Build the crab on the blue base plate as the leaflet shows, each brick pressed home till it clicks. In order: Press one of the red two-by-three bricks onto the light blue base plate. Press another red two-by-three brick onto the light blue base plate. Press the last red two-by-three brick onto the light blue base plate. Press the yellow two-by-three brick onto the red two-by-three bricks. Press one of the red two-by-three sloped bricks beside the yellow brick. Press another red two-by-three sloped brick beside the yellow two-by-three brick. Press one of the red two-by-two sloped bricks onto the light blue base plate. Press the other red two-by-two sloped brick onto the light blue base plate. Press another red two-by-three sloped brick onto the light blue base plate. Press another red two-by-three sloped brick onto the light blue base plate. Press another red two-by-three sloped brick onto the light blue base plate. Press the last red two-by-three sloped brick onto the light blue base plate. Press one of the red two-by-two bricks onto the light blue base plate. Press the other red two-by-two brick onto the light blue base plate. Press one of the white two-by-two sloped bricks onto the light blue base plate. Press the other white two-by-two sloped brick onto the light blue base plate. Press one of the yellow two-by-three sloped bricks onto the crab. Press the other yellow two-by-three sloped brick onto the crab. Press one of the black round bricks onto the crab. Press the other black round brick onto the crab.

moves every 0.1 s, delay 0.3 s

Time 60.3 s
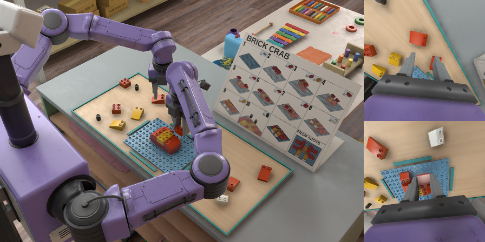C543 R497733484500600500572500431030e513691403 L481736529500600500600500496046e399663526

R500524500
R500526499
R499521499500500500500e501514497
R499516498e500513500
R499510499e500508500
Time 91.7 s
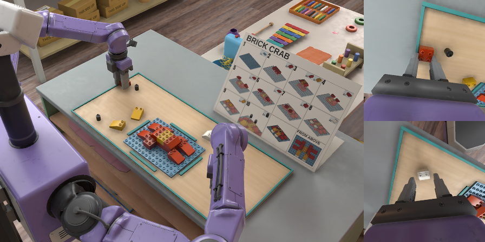C543 R526739426500600500402500518046e510686344 L440746559500600500573500431031e362668537

hold
L500492499
L501483496
L505467487
L511458475
L519460458
L525471443
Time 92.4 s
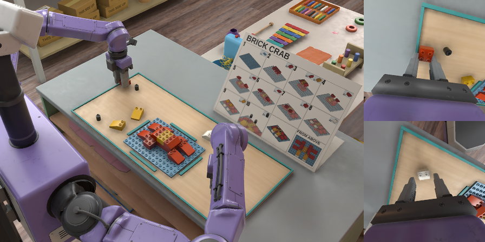C543 R526739426500600500402500518046e510686344 L440744558500600500573500431030e362668537

L531484430500500500500e522481491
L533493424
L535498420
L535500419
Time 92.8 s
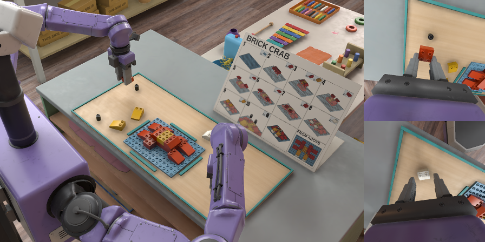C543 R526739426500600500402500518046e510686344 L445732546500600500573500431030e363662534

L535501418
L535501418
L536500418
L536500418
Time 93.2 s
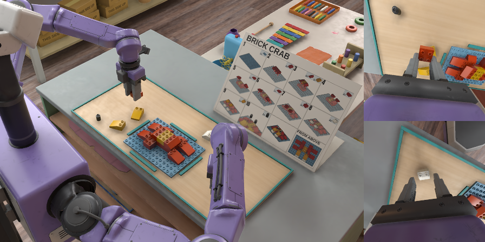C543 R526739426500600500402500518046e510686344 L456731521500600501573501431030e373657531

L536500418
L535501420
L533501426
L529501435
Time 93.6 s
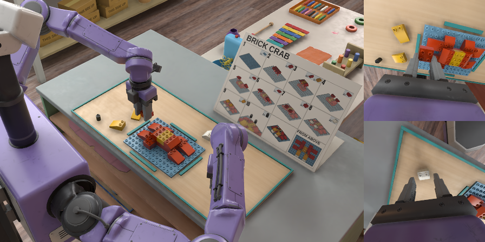C543 R526739426500600500402500518046e510686344 L466731495500600501573501431030e389654525

L522504451e532502474
L515507468e522503482
L508507483e512502490
hold
